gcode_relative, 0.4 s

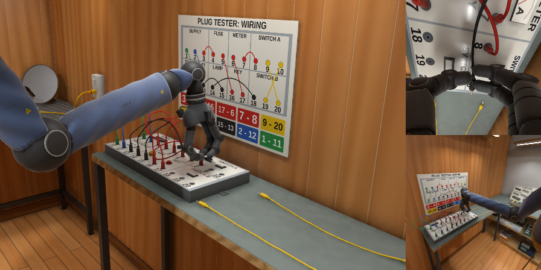R 860 -77 83, 10 -12 -99, 96 28 6, 2, tips 0 -14 159, 15 8 160, -15 12 161. Base. Camera 244 -1148 546, 47 83 -30, 87 -49 1

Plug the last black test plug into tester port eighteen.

G91 G1 X0.4 Y0.2 Z4.6 A0.0 B0.0 C0.0 S0.0
